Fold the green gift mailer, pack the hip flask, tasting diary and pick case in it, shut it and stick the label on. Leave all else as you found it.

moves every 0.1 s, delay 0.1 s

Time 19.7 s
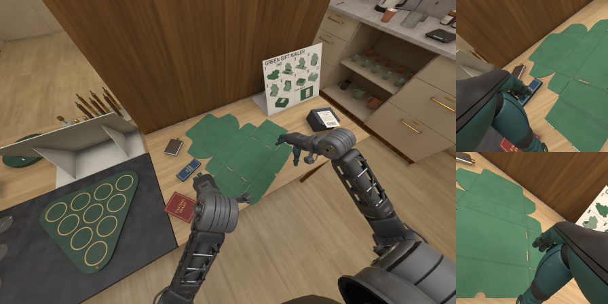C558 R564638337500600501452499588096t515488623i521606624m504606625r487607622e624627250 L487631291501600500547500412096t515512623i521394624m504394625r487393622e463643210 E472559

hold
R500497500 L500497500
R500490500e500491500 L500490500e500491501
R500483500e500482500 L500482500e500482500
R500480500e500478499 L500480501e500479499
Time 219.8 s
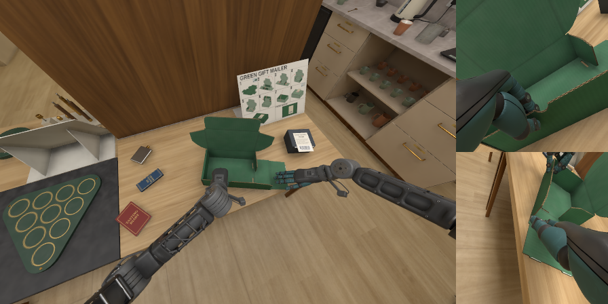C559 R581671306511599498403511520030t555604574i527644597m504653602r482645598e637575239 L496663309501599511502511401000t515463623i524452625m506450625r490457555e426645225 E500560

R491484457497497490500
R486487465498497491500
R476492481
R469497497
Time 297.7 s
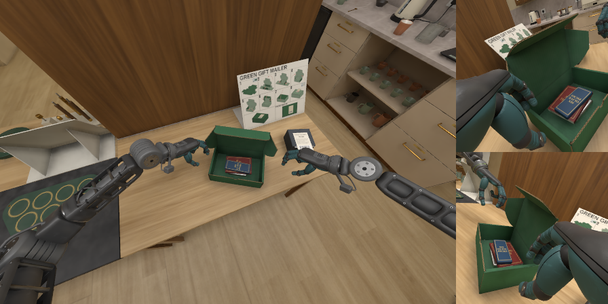C559 R562636316457590503437468571039t515520624i524574625m507574625r490540566e642578224 L473639326537593495444518419044t515483625i524424626m507423625r490460566e381610243 E500560

R502496512491504514500 L488493516492502484500t500489498i499506499m500505499r500499498
R502496511491505514500 L489493516492502484500t500497500i500502500m500502500r500499500
R502496511490505514500 L488493516491501485500t500501500i500499500m500499500
R502497511490505515500 L488493516491501485500m500498501r500500501
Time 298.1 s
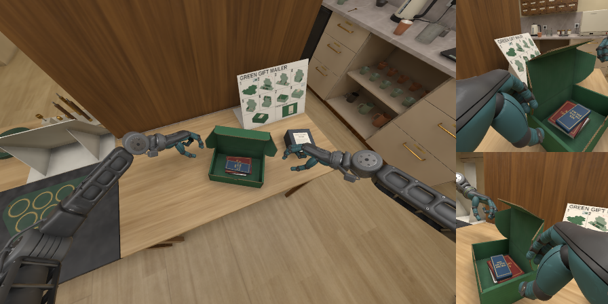C559 R562633320438578494450466580039t515520624i524574625m507574625r490540566e641582226 L468635333557580483446520418032t515476624i523429625m506428625r490459565e383612244 E500560

R502497512491505515500 L489494516492502485500
R501498513491504514500 L492495516492502485500
R500498516491504514500 L496496518492502485500
R498499521491505514500e489524511 L503499522492502485500
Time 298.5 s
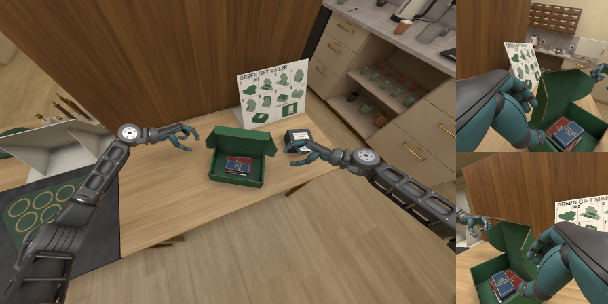C559 R562631326420559488464469588039t515520624i524574625m507574625r490540566e638589231 L464631340574560470449522417039t515480624i524426625m507426626r490459566e392616251 E500560

R496501526491505514500e484532513 L510500525492501485500
R495502527490505514500e481532516 L515502525491501486500
R492501527491504513500e480528516 L517502522492502487500
R482501521495503508500e481524515 L525501513496501492500
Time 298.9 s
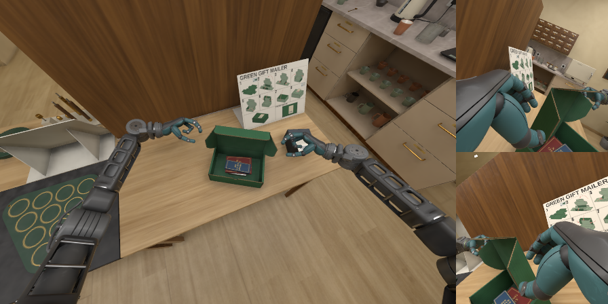C559 R560630336410541487475475594039t515520624i524574625m507574625r490540566e632599236 L468630350584541463452522415039t515480624i524426625m507426626r490459566e403616259 E500560

R472500514e483520511 L530501504
R479500506 L520501499
hold
R500500500500500500500
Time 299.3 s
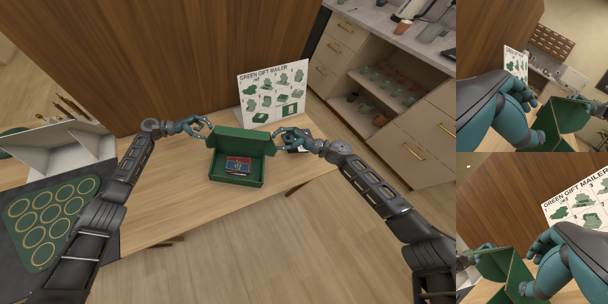C559 R551630343407534487479478595039t515520624i524574625m507574625r490540567e625607241 L478630353586533461453523415039t515480624i524426625m507426626r490459566e411617264 E500560

hold
R498500500 L502500500
R488500501e494508502 L512500499
R477500503e490511504 L522500496
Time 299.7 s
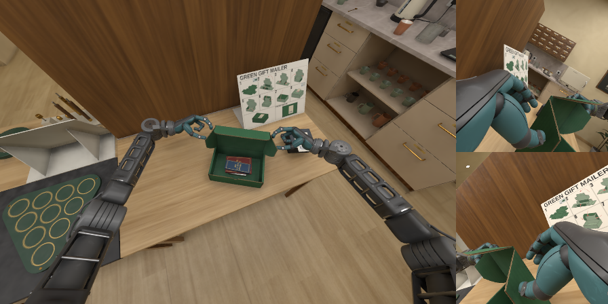C559 R550630343407534487479478595039t515520624i524574625m507574625r490540567e624609241 L479630353586533461453523415039t515480624i524426625m507426626r490459566e412617264 E500560

R474501501502500500500t500499500 L523501493501500500500
R478502497504501499500 L518502490504500499500
R486505488509501498500 L510506484510500498500t500499500
R492508481515500498500e495520479 L502509480516500498500
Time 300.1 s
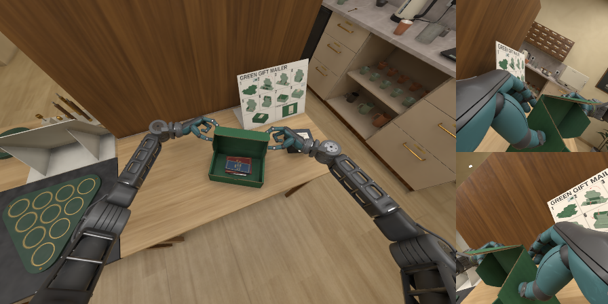C559 R541631342407535489479474594040t515519624i524574625m507574625r490540567e622613240 L488631349586534462453527416040t515481624i524426625m507426626r490459566e413621260 E500560

R495510479518500498500e492524476 L497510479518500498500
R495511481519500497500t499501501 L496510482518500497500
R496510483519500497500 L497510484518500497500e499514483
R497510484519499497500i500498500 L498510485518501497500i500501500e500512484
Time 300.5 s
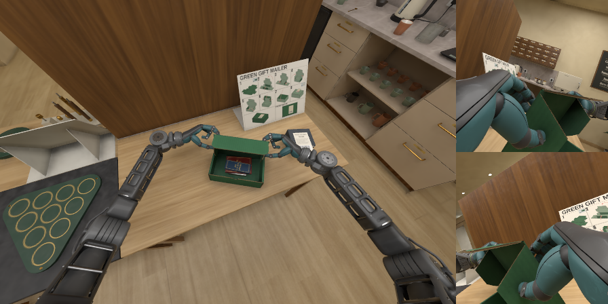C559 R539634335408540498478454586040t515519624i524575626m507574625r490540567e619620233 L487635342587540471454547425040t515480624i524425625m507426626r490459566e411627253 E500560

R496511484518499497500 L498511485518501497500e503512485
R496512485518500497500 L498512485518500497500i500502500
R497513485519500497500t499501499i499497499 L499512486518500497500t499499500
R497514486519499497500 L499513486518500497500
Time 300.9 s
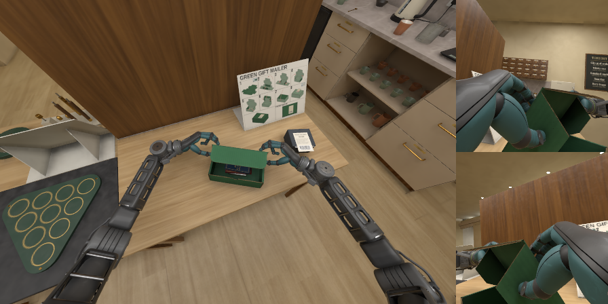C559 R538638329410543510475433570040t515520625i524575626m507574625r490540567e615627225 L486639336589542482456568441040t515480624i524425625m507426626r490459566e412632246 E500560

R497515488518499497500i499496499 L498514488518500497500i500502500
R497514489517500498500i500496500 L499513489517501497500
R498509493511500499500 L500509493510501498500
Rt500501500 L500503498
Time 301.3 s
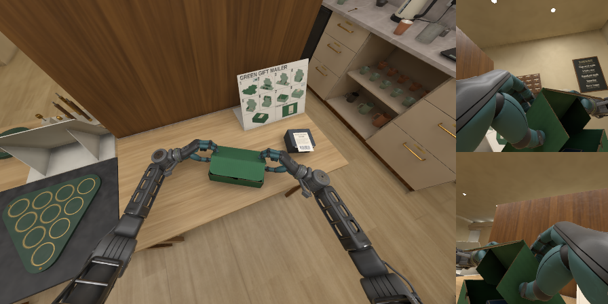C559 R537645324412542522472417548040t514519624i523575625m507574625r490540567e606635218 L485645331591541494460584463040t514481624i524426626m507426626r490459566e416636241 E500560

L500500501500500500500
Rt501502500 Lt501498500
hold
Rt501503500 L499500500t501504500i499496499m500494499
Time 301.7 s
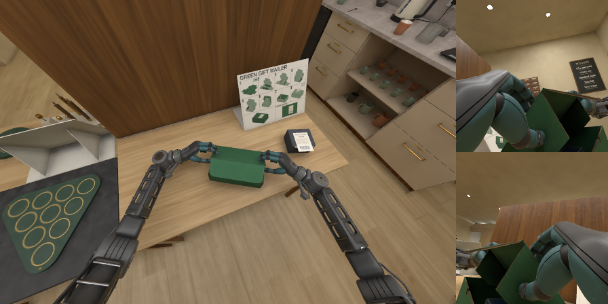C559 R537645324412542523472416547041t514519624i524574625m507574625r490540567e606635218 L485645331591541495460584464039t514480624i524426626m507426626r490459566e417636241 E500560

L491496503499499502500t501518500i499482499m500482499
Ri500496500 L483490506497497503500t501527499i499475499m500479500
R499501500 L482484505494495507500t501526498i500483500
Ri500496499 L487481502491492511500t500509499i501494500e469492490
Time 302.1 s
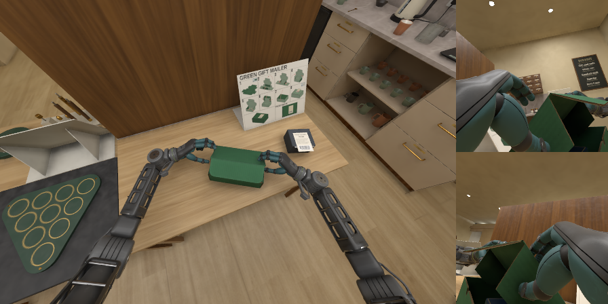C559 R537645324412542523472416547040t515519624i524574626m507574625r490540567e606635218 L480641333589546496457580458085t515505624i523403625m507406626r490459566e411635240 E500560

Rt501503500 L491479501489491512500t500498500e465488490
L492479501489491512500t499494501
L496480500489491512500
L501482499489491512500
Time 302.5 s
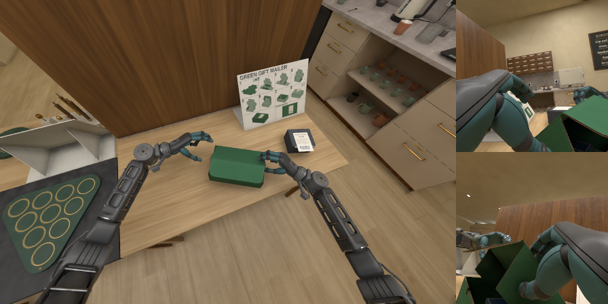C559 R537645324412542523472416547040t515520625i524574625m507574625r490540567e606635218 L476634333580560498451565442084t515503624i524404625m507404626r490459566e400631238 E500560

L508485497489491512500
L513488496489491512500
Ri499495499 L515489495489491512500
Rt500503499 L516489494489492512500
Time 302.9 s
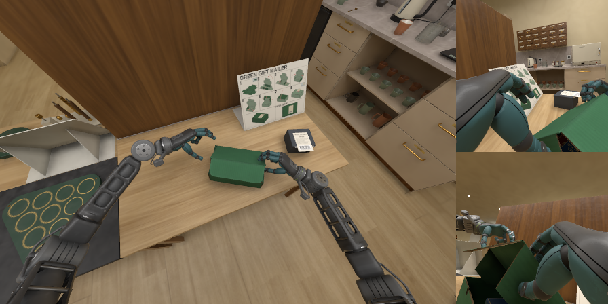C559 R537645324412542523472416547040t515520625i524574625m507574625r490540567e606635218 L481629331566575497449542424083t515502624i524404625m507404626r490459566e387618242 E500560

Ri499495500 L516489495488492511500
L516490495488491512500
L519493495488491512500
Rt501503500 L523496496489491512500
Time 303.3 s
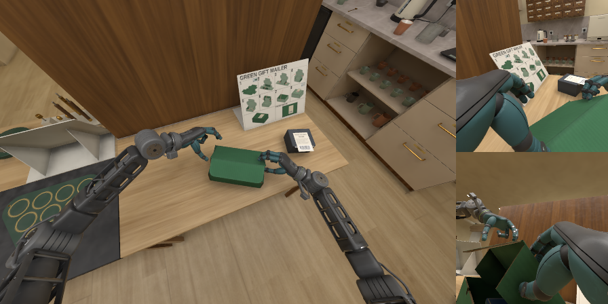C559 R537645324412542523472416547039t515520624i523574626m507574625r490540567e606635218 L486626329554584492454521414083t515502624i524404625m507404626r490459566e387613248 E500560

L526499496489491512500
Ri500495499 L528502495489491513500
L529504495489491513500
L530503495489491512500
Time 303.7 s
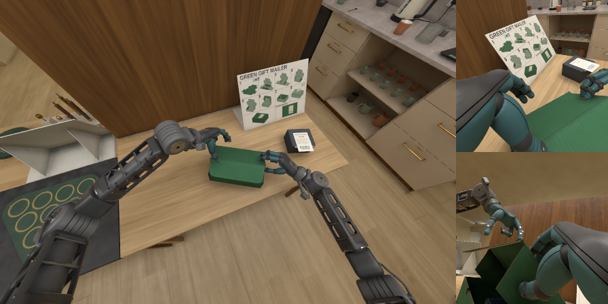C559 R537645324412542523472416547039t515520624i524574626m507574625r490540567e606635218 L497626327539590483464498407083t515502624i524404625m507404626r490459566e397610260 E500560

L530503495488491512500
L529504495488491513500
L528505495490492512500
L527507495492493510500
